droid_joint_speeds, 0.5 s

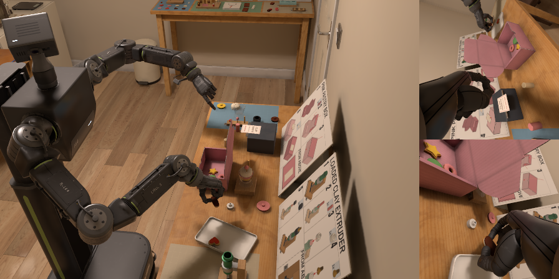R joints 57 34 -66 99 32 -68 20, 590 -108 77, 22 -26 -94, 81 58 3, 7, tips 15 25 90, 15 51 91, 5 38 55, -8 35 49, -18 34 44. L joints 27 81 -27 112 89 -40 -55, 526 348 185, 57 18 -80, -39 92 -7, 0, tips 28 -66 79, 25 -92 102, 4 -34 54, -8 -31 50, -18 -32 45. Torso joints 700. Base. Camera 737 -993 1029, -14 78 -61, 99 14 -4

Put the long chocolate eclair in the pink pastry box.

[0.11, -0.40, -0.22, -0.08, 0.03, 0.12, -0.36, 1.00, 0.001, 0.002, 0.001, 0.002, -0.002, 0.000, 0.000, 0.001, -0.002, 0.000, 0.002, -0.004, 0.000, 0.002, -0.002, -0.01, 0.00, 0.00, 0.00, 0.00, 0.01, 0.00, 1.00, 0.000, 0.000, 0.000, 0.000, 0.000, 0.000, 0.000, 0.000, 0.000, 0.000, 0.000, 0.000, 0.000, 0.000, 0.000, 0.004, 0.000, 0.000, 0.000]
